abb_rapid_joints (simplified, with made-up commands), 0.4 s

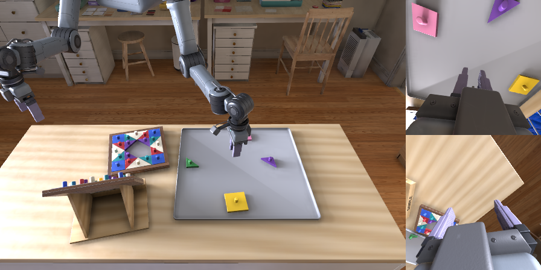R joints 35 -10 -20 74 11 -110 21, 581 -50 210, 0 0 -100, -16 -99 0, 94. L joints 6 13 48 84 28 -99 51, 300 634 68, 0 0 -100, 79 62 0, 27. Torso joints 644. Camera 952 838 788, -64 -34 -69, -45 89 -1
T_ROB_R: MoveAbsJ [35.2,-10.3,-20.2,74.0,10.8,-110.5,21.5], v10, fine, tool0;
T_ROB_R: g_MoveTo 94.0;
T_ROB_L: MoveAbsJ [6.1,12.9,48.0,84.3,27.8,-99.2,51.4], v10, fine, tool0;
T_ROB_L: g_MoveTo 26.7;
Set_torso [643.9];

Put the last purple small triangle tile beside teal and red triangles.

T_ROB_L: MoveAbsJ [10.7,21.2,59.1,69.4,20.9,-93.4,41.2], v300, fine, tool0;
